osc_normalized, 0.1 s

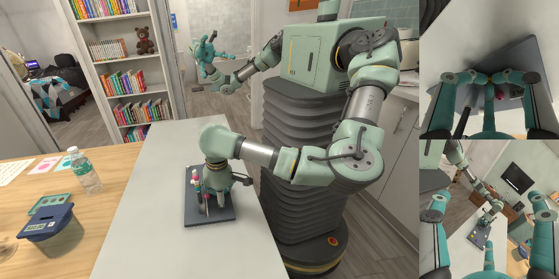R 397 -148 377, -10 99 -7, 98 11 13, 142, tips 0 -82 147, 71 41 147, -71 41 147. L 518 228 16, -3 -15 -99, 19 97 -15, 9, tips 0 14 132, 10 -6 132, -11 -6 132. Base. Camera 611 660 492, -16 -85 -51, -96 25 -11

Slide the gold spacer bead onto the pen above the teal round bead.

[0.000, 0.000, 0.000, 0.000, 0.000, 0.000, -1.00, 0.000, 0.000, 0.000, 0.000, 0.000, 0.000, 0.000, 0.000, 0.000, 0.000, 0.001, 0.057, 0.000, 0.000, 0.000, 1.00, 0.000, 0.000, 0.000, 0.000, 0.000, 0.000, 0.000, 0.000, 0.000, 0.000, 0.000, 0.000]
